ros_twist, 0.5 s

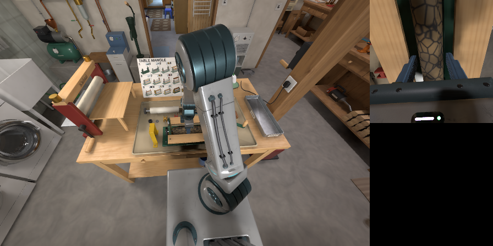R 420 96 101, 1 0 -100, -100 0 -1, 53. Base. Camera -4 145 741, 59 -4 -81, -7 -100 0

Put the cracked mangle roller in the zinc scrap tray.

twist: {linear: {x: 0.000, y: 0.001, z: -0.031}, angular: {x: 0.00, y: 0.01, z: -0.01}}
gripper: {position: 0.053}
cmd_vel: {linear: {x: 0.000, y: 0.000}, angular: {z: 0.000}}
